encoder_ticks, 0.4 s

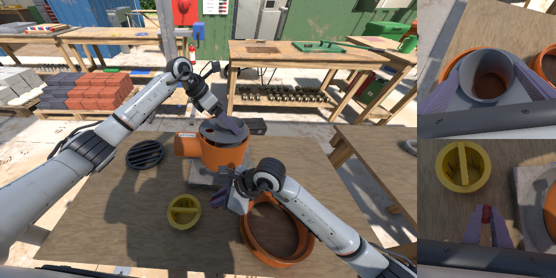R joints 28 21 -50 114 -133 87 -19, 370 20 84, 7 46 -89, 99 -16 0, 16. L joints 64 15 -45 70 -105 81 -21, 603 -6 249, 15 -61 -78, -89 -43 17, 108. Torso joints 401. Base. Camera 151 11 612, 70 10 -71, 14 -99 0
2371,2289,1474,3344,540,3032,1835,16,2781,2223,1533,2848,856,2970,1807,108,401,0,0,2048

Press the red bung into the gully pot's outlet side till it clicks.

2371,2289,1474,3344,539,3032,1835,0,2784,2224,1543,2813,916,2973,1578,90,401,0,0,2048
